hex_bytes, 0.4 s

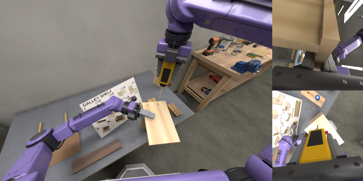R 117 237 300, 0 100 1, 92 0 -40, 46. L 78 443 224, 93 0 -37, 0 -100 0, 19. Base. Camera 760, 0 74 67, 100 0 0

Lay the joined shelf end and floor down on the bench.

A43BE082980480351F9D87ED9C27C98678137B2FF8800800800
